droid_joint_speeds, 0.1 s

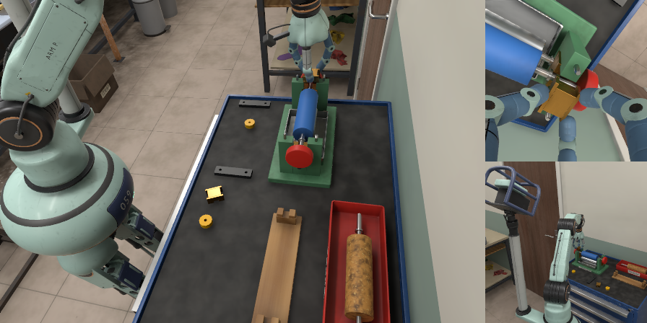R joints -17 37 67 2 65 -64, 607 193 1106, 10 8 -99, 17 98 10, 31, tips 0 -27 148, 18 13 147, -18 12 147. Torso joints 319. Base. Camera 542 -523 1572, -13 67 -74, 99 6 -12

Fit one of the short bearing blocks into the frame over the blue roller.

[0.01, -0.01, 0.06, 0.04, -0.08, -0.02, 0.89, 0.000, 0.000, 0.000, 0.000, 0.000, 0.000, 0.000, 0.000, 0.000, 0.000, 0.000, 0.000, 0.00]
